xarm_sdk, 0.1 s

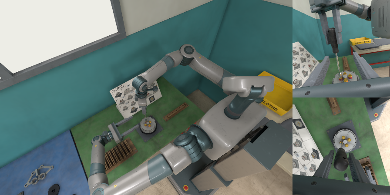R 450 247 269, 0 1 -100, -85 53 0, 44. L 430 348 231, -5 -100 -3, -100 5 0, 70. Base. Camera -1 473 1065, 53 -30 -80, -57 -82 -8
right.set_servo_cartesian([449.7, 246.6, 269.1, 179.9, 0.3, -121.8])
right.set_gripper_position(291)
left.set_servo_cartesian([430.3, 348.5, 230.8, -175.0, -88.1, -97.7])
left.set_gripper_position(466)
base.move(0.0, 0.0, 0.0)

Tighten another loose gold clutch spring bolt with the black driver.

right.set_servo_cartesian([450.3, 245.7, 269.1, 180.0, -0.2, -81.8])
left.set_servo_cartesian([430.2, 348.5, 230.9, -174.6, -88.1, -98.0])
base.move(0.1, 0.0, 0.0)
